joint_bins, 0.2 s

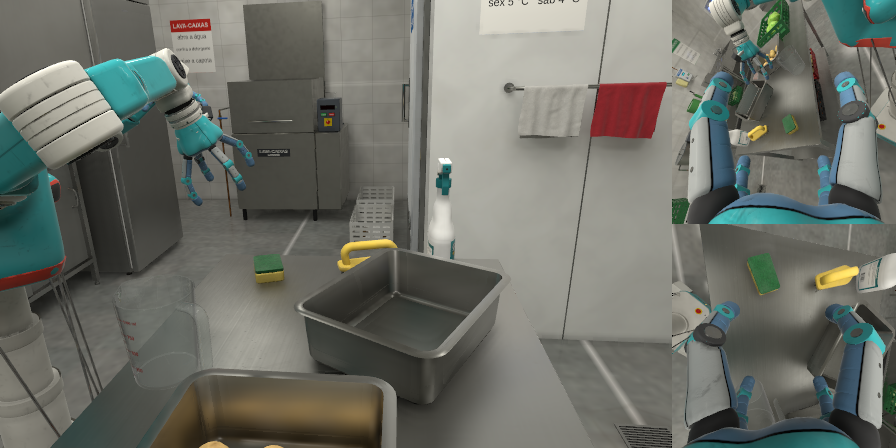R joints 82 99 -57 132 -85 82 -36, 392 -350 265, 42 -2 -91, 3 -100 4, 116, tips 0 -66 123, 63 0 123, 0 63 123, -63 0 123. L joints 76 36 -27 76 -54 89 -137, 459 55 380, -33 -85 -42, -93 36 0, 126, tips 0 73 123, 73 0 123, 0 -73 123, -73 0 123. Torso joints 492. Camera 34 -1170 463, 57 76 -32, 79 -61 -3

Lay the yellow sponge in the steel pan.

134 95 106 118 106 134 167 229 128 128 128 128 128 128 128 128 128 128 128 128 128 128 128 128 128 128 128 255 128 128 128 128 128 128 128 128 128 128 128 128 127
